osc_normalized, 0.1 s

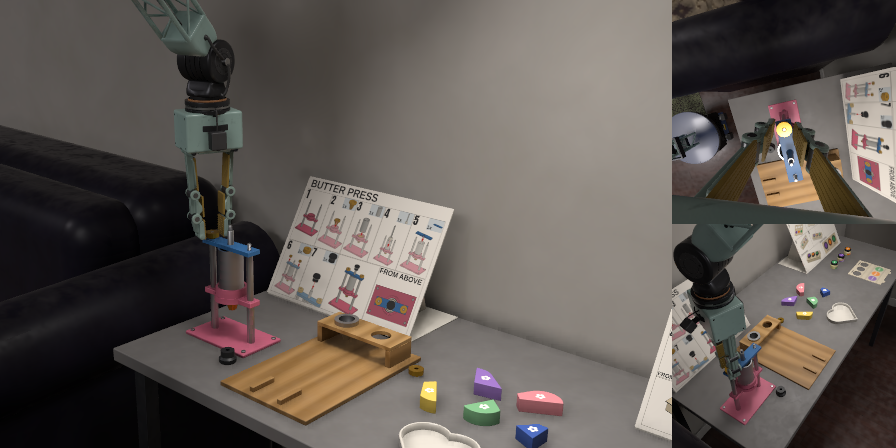R 878 151 1019, 0 0 -100, 94 -35 0, 37. Camera -228 -1145 1539, 72 62 -29, 66 -75 1

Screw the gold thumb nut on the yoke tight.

[0.000, 0.000, 0.000, 0.000, 0.000, 0.242, 0.58]
